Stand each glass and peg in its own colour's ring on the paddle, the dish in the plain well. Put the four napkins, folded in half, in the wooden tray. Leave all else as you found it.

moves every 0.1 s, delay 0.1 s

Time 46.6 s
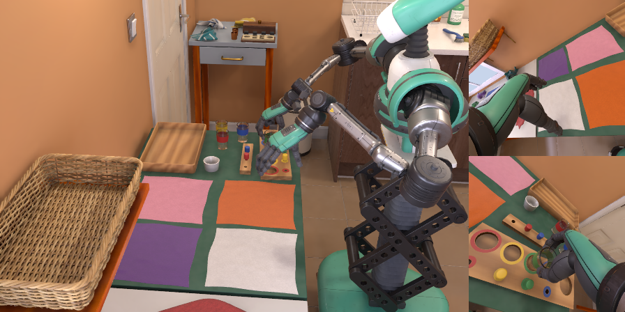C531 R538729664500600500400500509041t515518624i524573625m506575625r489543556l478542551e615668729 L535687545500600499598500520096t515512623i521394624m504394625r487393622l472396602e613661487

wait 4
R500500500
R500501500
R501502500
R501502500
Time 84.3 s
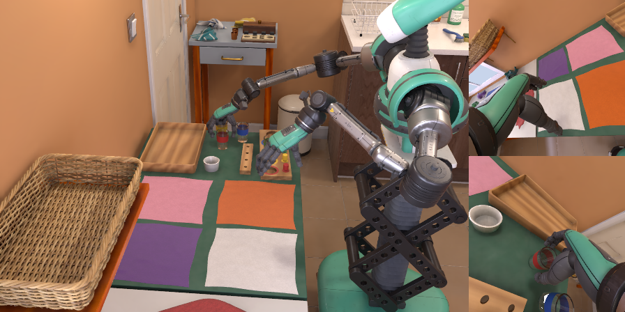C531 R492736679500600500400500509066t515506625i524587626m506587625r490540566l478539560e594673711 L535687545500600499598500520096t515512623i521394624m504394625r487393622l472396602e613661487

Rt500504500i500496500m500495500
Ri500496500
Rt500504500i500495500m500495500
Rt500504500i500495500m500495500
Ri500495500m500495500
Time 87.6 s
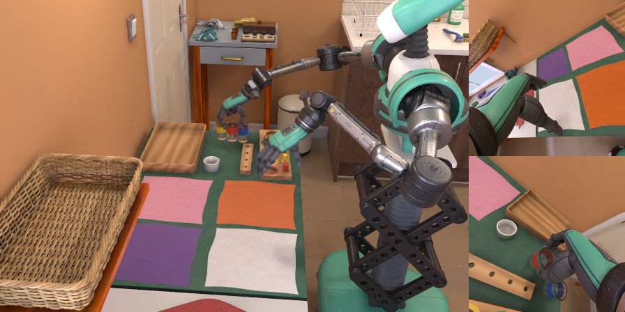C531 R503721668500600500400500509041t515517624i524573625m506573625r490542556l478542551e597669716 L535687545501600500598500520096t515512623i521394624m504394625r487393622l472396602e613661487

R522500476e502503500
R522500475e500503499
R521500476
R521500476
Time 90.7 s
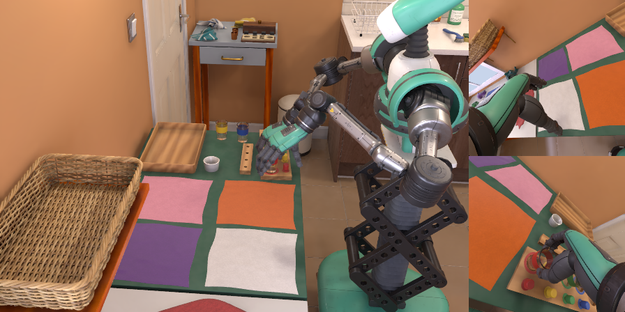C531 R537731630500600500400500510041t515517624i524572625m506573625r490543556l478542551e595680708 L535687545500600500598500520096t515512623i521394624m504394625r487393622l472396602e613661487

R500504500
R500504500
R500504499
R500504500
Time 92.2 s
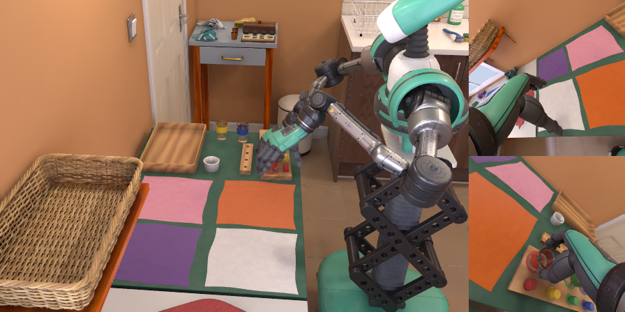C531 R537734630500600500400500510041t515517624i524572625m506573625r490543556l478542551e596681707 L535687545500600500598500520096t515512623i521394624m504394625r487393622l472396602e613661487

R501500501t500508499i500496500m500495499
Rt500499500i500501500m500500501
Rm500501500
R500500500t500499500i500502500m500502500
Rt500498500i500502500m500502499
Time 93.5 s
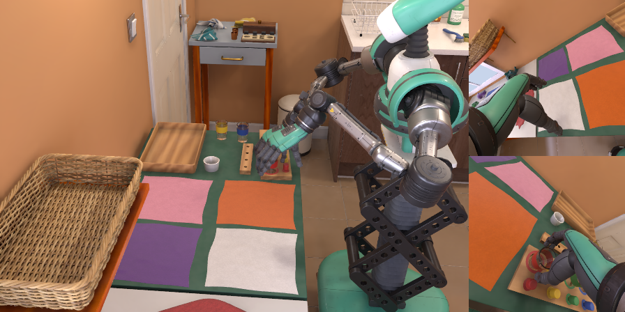C531 R537734630500600500400500510064t515507624i524586625m506586625r490539562l479539557e596681707 L535687545500600500598500520096t515512623i521394624m504394625r487393622l472396602e613661487

Rr500501502
Rt500501500
hold
Rt499500500i500501500m500501500
R500497500t500497500i500503500m500503500
R500493500i500503500
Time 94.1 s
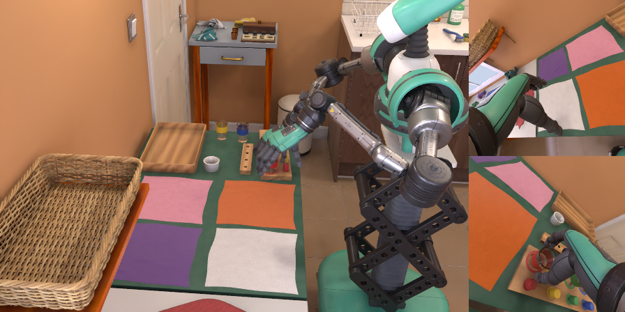C531 R537734630500600500400500510064t515507624i524586625m506587625r490540566l478539559e596681707 L535687545500600499598500520096t515512623i521394624m504394625r487393622l472396602e613661487

R500488500
R500484500
R500479500
R499474502
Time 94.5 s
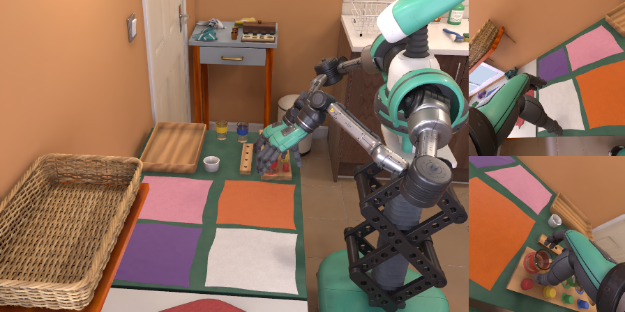C531 R537729630500600500400500510069t515504624i524589625m506589625r490540566l478539559e595680708 L535687545500600500598500520096t515512623i521394624m504394625r487393622l472396602e613661487

R496475509500499500500
R493479519500498500500
R489486528500496500500
R487493533500493500500e516484525
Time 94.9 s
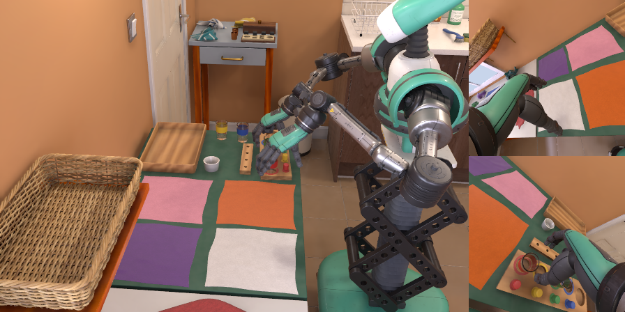C531 R535719636500600500400500508069t515504624i524589625m506589625r490540566l478539559e596676711 L535687545500600500598500520096t515512623i521394624m504394625r487393622l472396602e613661487

R487498536500491500500
R487500536500490500500
R486500536500490500500
R486500536500490500500
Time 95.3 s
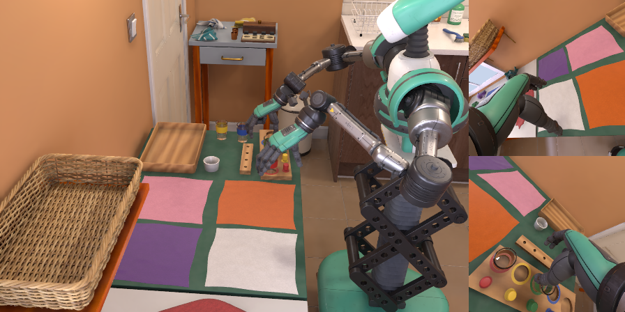C531 R529719650500600500400500494069t515504624i524589625m506589625r490540566l478539559e603670721 L535687545500600500598500520096t515512623i521394624m504394625r487393622l472396602e613660487

R486499536500491500500
R487499535500491500500
R487500535500491500500
R486500535499490500500
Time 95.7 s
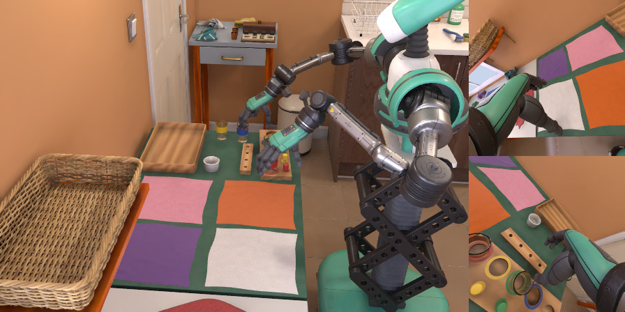C531 R524719665500600500402500481069t515504624i524589625m506589625r490540566l478539559e610666727 L535687545500600500598500520096t515512623i521394624m504394625r487393622l472396602e613660487

R486500536499490500500
R486500536500491501500
R487500535500491500500
R487500535500491500500
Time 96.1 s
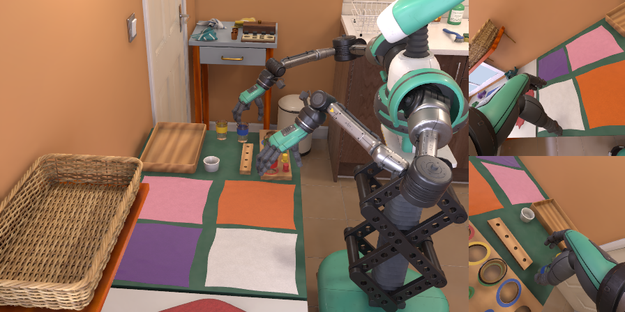C531 R517719680500600500405500467069t515504624i524589625m506589625r490540566l478539559e614664730 L535687545500600500598500520096t515512623i521394624m504394625r487393622l472396602e613660487

R488503532500494500500e499496501
R490508527
R493512518
R497516508
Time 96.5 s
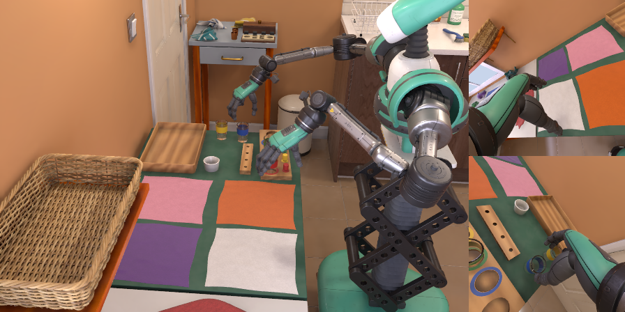C531 R513721693501600499408500461069t515504624i524589625m506589625r490540566l478539559e614663730 L535687545500600500598500520096t515512623i521394624m504394625r487393622l472396602e613661487

R500516502
R500513500
R500508500
R500504500
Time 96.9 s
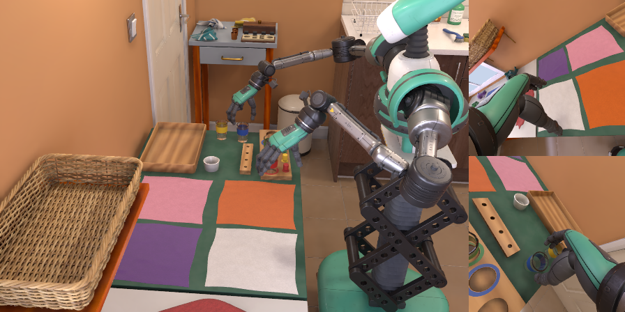C531 R512727694501600500408500461069t515504624i524589625m506589625r490540566l478539559e613665729 L535687545500600499598500520096t515512623i521394624m504394625r487393622l472396602e613661487

hold
hold
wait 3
R500502500500499501500t500502500
R501506501t500506500i500498500m500497500
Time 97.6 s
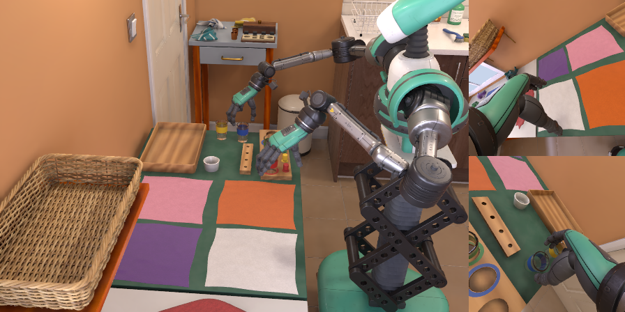C531 R512728694501600500408500461069t515504624i524589625m506589625r490540566l478539559e613665729 L535687545500600499598500520096t515512623i521394624m504394625r487393622l472396602e613661487

R501509501t500502500m500498500
R501511500i500499500
R501512499t500498500
R500512500
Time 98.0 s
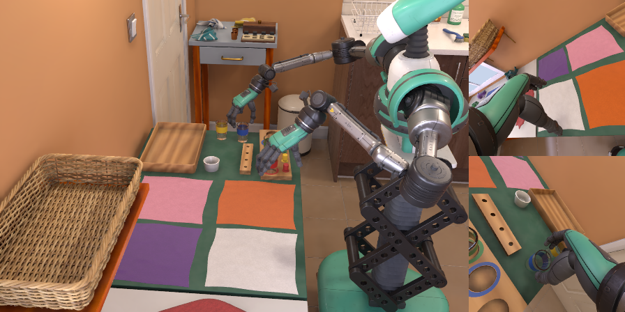C531 R512731694500600500408500460065t515507624i524587625m506587625r490540566l478539559e613666729 L535687545500600499598500520096t515512623i521394624m504394625r487393622l472396602e613661487

R500510500501500500500
R500508500
hold
hold
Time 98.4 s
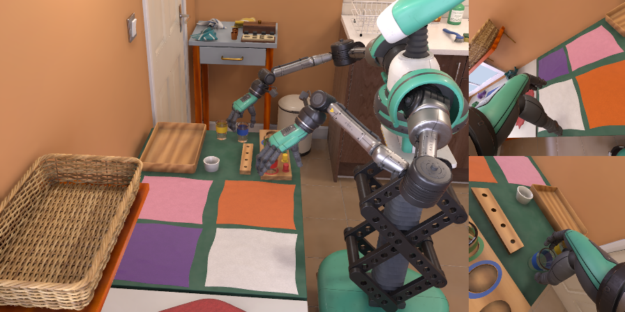C531 R512735694500600500408500460066t515506624i524587625m506587625r490540566l478539559e613668728 L535687545500600499598500520096t515512623i521394624m504394625r487393622l472396602e613661487

hold
Rt500505500i500495500m500495500
hold
Rt500505500i500495500m500495500
Rt500505500i500495500m500495500
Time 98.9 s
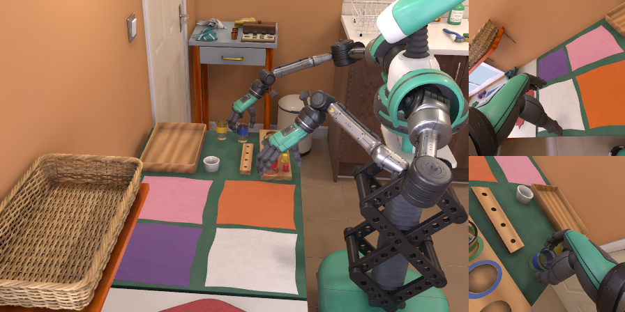C531 R513736694500600500408500460059t515510624i524584625m506583625r490540566l478539559e613668728 L535687545500600499598500520096t515512623i521394624m504394625r487393622l472396602e613661487

Rt500504500i500495500m500495500
Rt500504500i500495500m500495500
Rt500504500i500495500m500495500
Rt500504500i500495500m500495500
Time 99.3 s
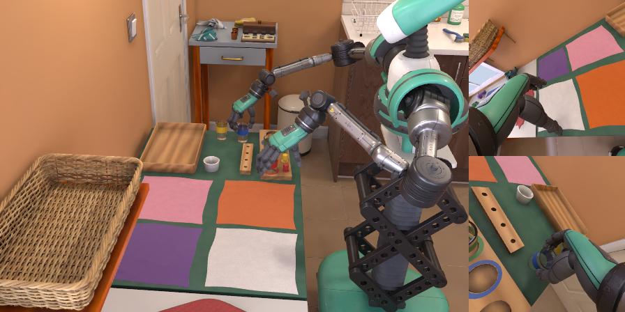C531 R513736694500600500408500460048t515515624i524578625m506578625r490540566l478539559e613668728 L535687545500600499598500520096t515512623i521394624m504394625r487393622l472396602e613661487

Rt500499500i500495500m500495500
Ri500498500m500501500
Rt500507499i499498499m500498499
Rt501516498i499496499m500496499r500500497l501501498
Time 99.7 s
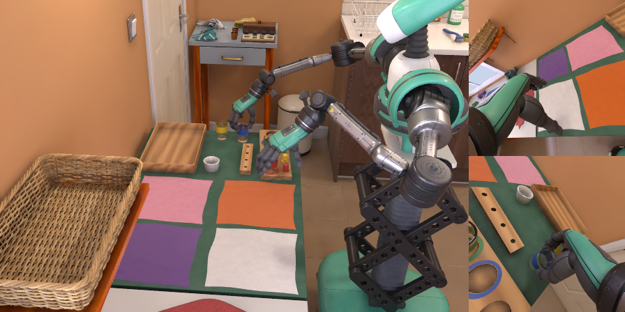C531 R512736694500600500408500460045t515514624i524573626m506574625r490540566l478539559e613668728 L535687545500600499598500520096t515512623i521394624m504394625r487393622l472396602e613661487

Rt501520497i499493499m500492498
Rt501517497i499492499m500491498r500500497l501501497
R500500500t501517497i499490498m500490497r500500497
Rl500500498
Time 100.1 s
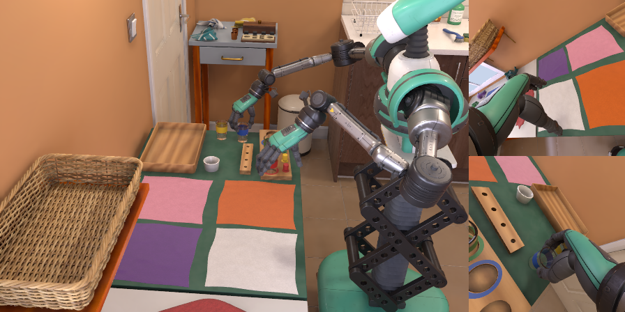C531 R513736694500600500408500460041t515518624i524574625m506574625r490540562l479540556e613668728 L535687545500600499598500520096t515512623i521394624m504394625r487393622l472396602e613661487

Rr500500497l500500498
Rl500500498
Rm500491498r500501497l500501498
R500497500
R500493500r500501498l500501498
R500487500
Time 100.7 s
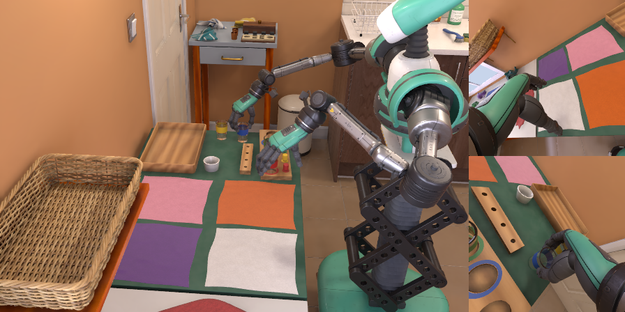C531 R513736694500600500408500460041t515518624i524573625m506574625r490541558l478541553e613668728 L535687545500600499598500520096t515512623i521394624m504394625r487393622l472396602e613661487

R501482500500502500500
R503477499500506500500r500501499l500501499
R507473497500510500500
R514476494500512500500
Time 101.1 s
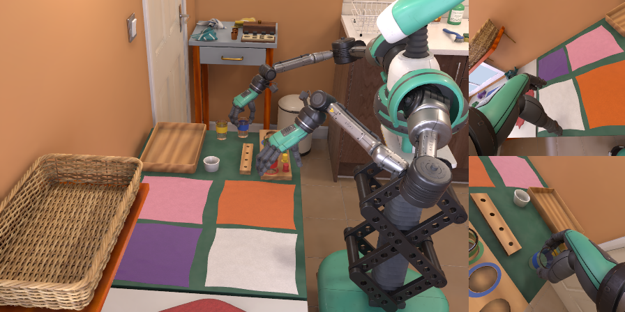C531 R513729694500600500407500464041t515518624i524573625m506574625r490541557l478542552e614666729 L535687545501600499598500520096t515512623i521394624m504394625r487393622l472396602e613661487

R521485490500513500500r499501499
R526493487500513500500
R528498486500513500500
R528500486499513500500
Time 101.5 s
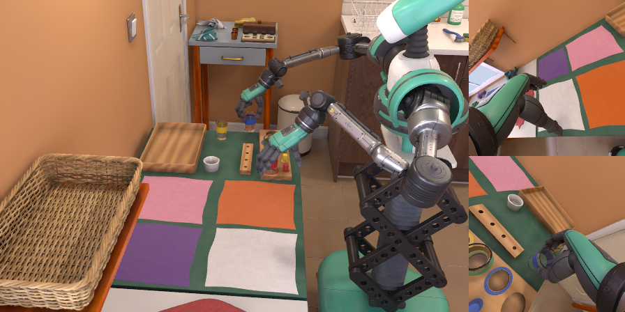C531 R521722690499600501402500481041t515518624i524573625m506574625r490542556l478542551e620662733 L535687545501600500598500520096t515512623i521394624m504394625r487393622l472396602e613661487

R528500487499513499500
R528501487500513499500e508495503
R527504487500513499500
R522509489500510500500
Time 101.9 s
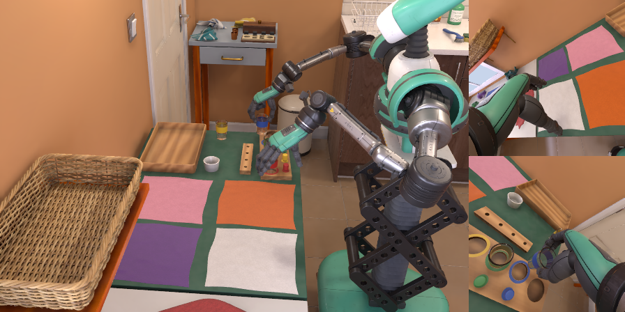C531 R533722684500600500400500500041t515518624i524573625m506574625r490543556l478542551e626661735 L535687545501600499598500520096t515512623i521394624m504394625r487393622l472396602e613661487

R514516493
R506517497
R501514499
R500509500
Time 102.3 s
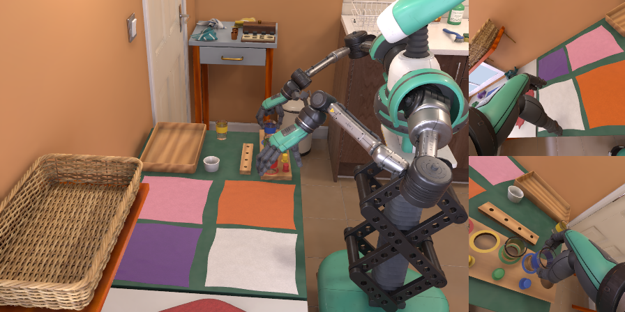C531 R539728681499600500400499509041t515518624i524573625m506574625r490543556l478542551e627662735 L535687545500600500598500520096t515512623i521394624m504394625r487393622l472396602e613661487

hold
hold
hold
hold
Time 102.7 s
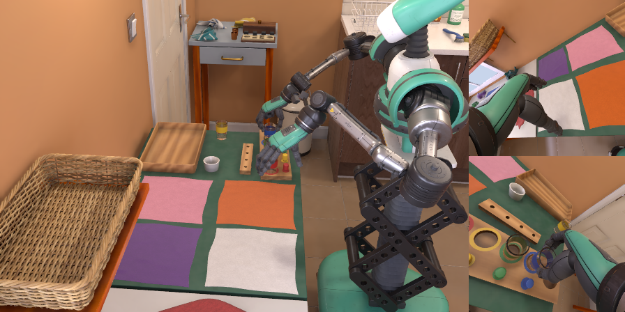C531 R539730681500600500400500509041t515518624i524573625m506574625r490543556l478542551e627663735 L535687545500600499598500520096t515512623i521394624m504394625r487393622l472396602e613661487

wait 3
R500500499
Rt500517497
R500501499
R499502500
R499503500
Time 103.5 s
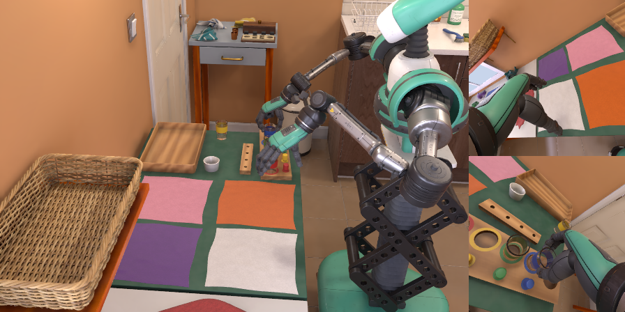C531 R539730681500600500400500509041t515518624i524573625m506574625r490543556l478542551e627663735 L535687545500600499598500520096t515512623i521394624m504394625r487393622l472396602e613661487

R500504499
R501504499
R500504500
R500504500
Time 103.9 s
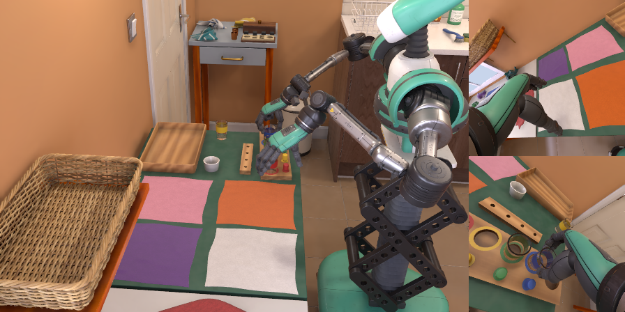C531 R539732681500600500400500509041t515518624i524573625m506574625r490543556l478542551e626664734 L535687545500600499598500520096t515512623i521394624m504394625r487393622l472396602e613661487

R500504500
R500503500
R500503500
R500503500
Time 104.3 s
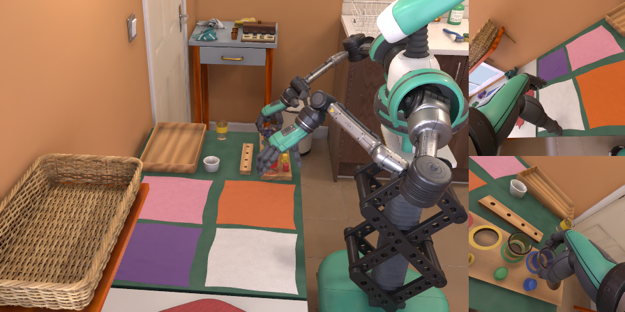C531 R539734681500600500400500509041t515518624i524573625m506574625r490543556l478542551e626665734 L535687545500600499598500520096t515512623i521394624m504394625r487393622l472396602e613661487

hold
R500499500
hold
hold
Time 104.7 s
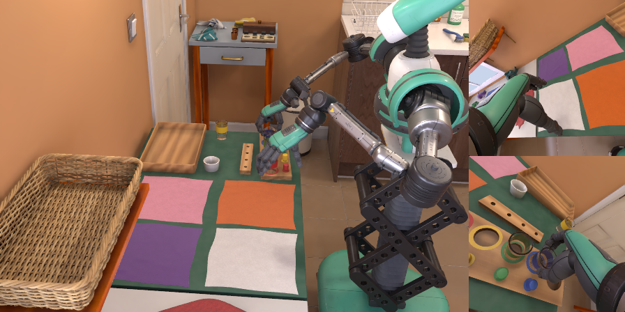C531 R539734681500600500400500509041t515518624i524573625m506574625r490543556l478542551e626665734 L535687545500600500598500520096t515512623i521394624m504394625r487393622l472396602e613661487

hold
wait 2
R500500501t500515497i499493499m500492498
R501500501t500506499i500497499m500497499
Rt500499500i500501500m500501500
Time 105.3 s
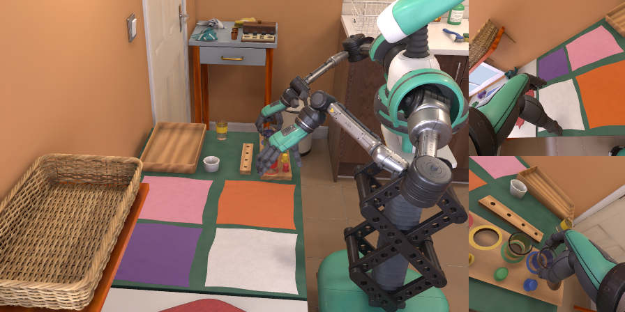C531 R539734681500600500400500509041t515517624i524573625m506574625r490543556l478542551e626665734 L535687545500600499598500520096t515512623i521394624m504394625r487393622l472396602e613661487

Rt500499500
Rt500499500i500502500m500502500
Rt500498500i500502500m500502500
Rt500496500i500505500m500505500r500500501
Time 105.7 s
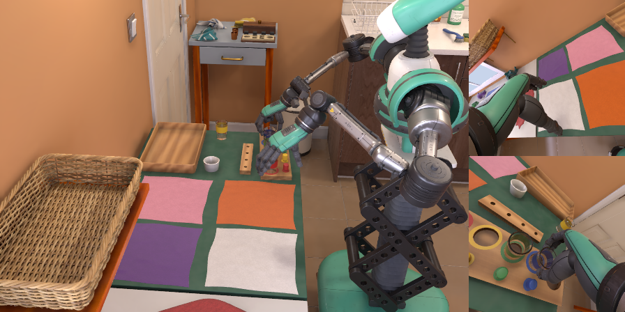C531 R539734681500600500400500509045t515516624i524576625m506576625r490543556l478542551e626665734 L535687545500600500598500520096t515512623i521394624m504394625r487393622l472396602e613661487

Rt500491500i500510500m500510500r500497503l500499501
Rt500493500r500498506l500498503
Rr500499504l501497506
Rr500500503l501499503
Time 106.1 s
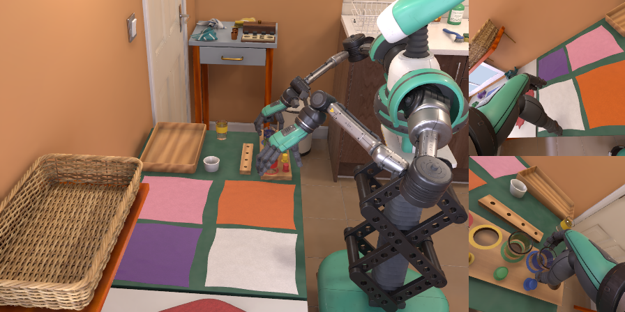C531 R539734681500600500400500509063t515508624i524585625m506586625r490540560l478541553e626665734 L535687545500600499598500520096t515512623i521394624m504394625r487393622l472396602e613661487

Rr500500502
Rl500500502
Rr500500502l500500502
Rr500500502
Rr500500502l501500502
Rr500500502
Rt500499500i499502500m500501500r500500502
R500496500t500497500i499504500m500503500l500499501
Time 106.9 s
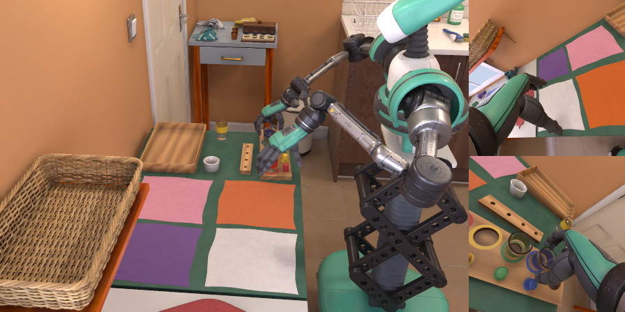C531 R539734681500600500400500509064t515507624i524586625m506587625r490540565l479540559e626665734 L535687545500600499598500520096t515512623i521394624m504394625r487393622l472396602e613661487

R500491500i500503500
R500484499
R500479499
R497474500
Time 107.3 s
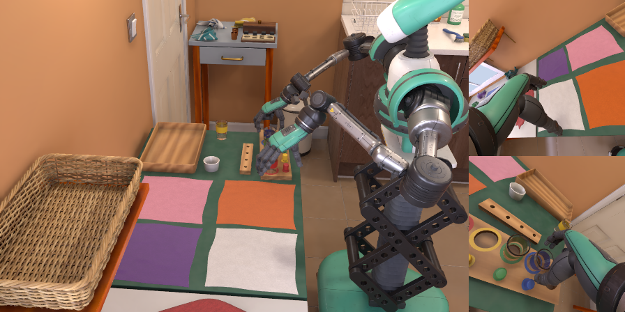C531 R539730681499600500400499509070t515504624i524589625m506589625r490540566l478539560e626664735 L535687545500600499598500520096t515512623i521394624m504394625r487393622l472396602e613661487

R492471503
R482475506
R472485510
R466494513
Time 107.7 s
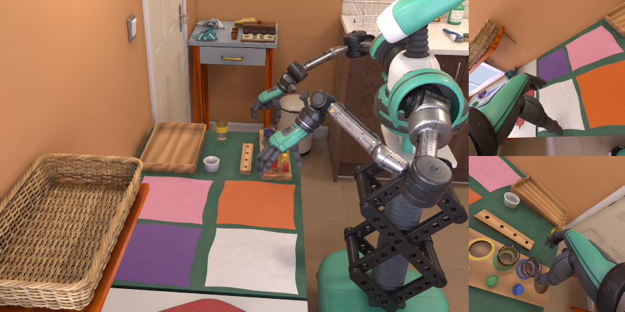C531 R534719683499600500400499509070t515504624i524589625m506589625r490540566l478539560e625661735 L535687545500600499598500520096t515512623i521394624m504394625r487393622l472396602e613661487

R464498514
R464499514
R464500514500501500500e478503490
R464500514e478502489
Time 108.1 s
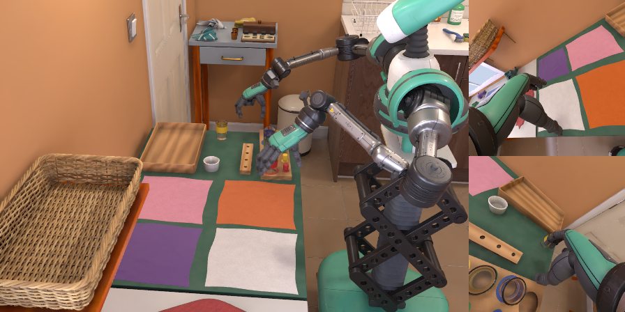C531 R518719688500600500400500509070t515504624i524589625m506589625r490540566l478539560e617664731 L535687545500600499598500520096t515512623i521394624m504394625r487393622l472396602e613661487

R464500514e478503487
R464500514e478503486
R464500514500500501500
R466503513
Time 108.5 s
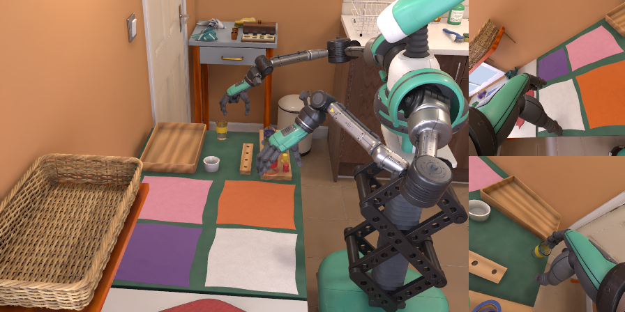C531 R503719694501600500400501509070t515504624i524589625m506589625r490540566l478539560e607665726 L535687545500600499598500520096t515512623i521394624m504394625r487393622l472396602e613660487

R468506512
R478512509
R488517505
R496518502
